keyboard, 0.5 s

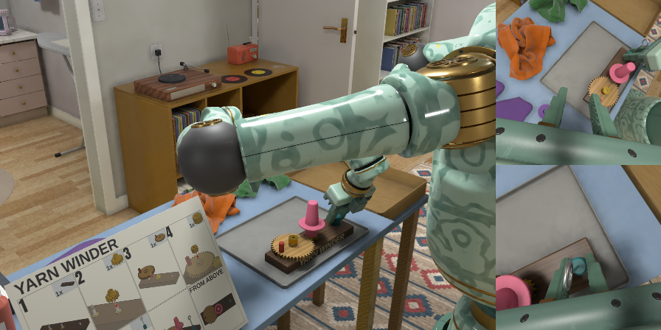R 214 661 1085, -22 89 39, 87 0 49, 23. L -10 502 957, 20 82 53, 94 0 -35, 34. Camera 712, 0 43 90, 100 1 0

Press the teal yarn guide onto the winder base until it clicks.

R> f16 w1 x23
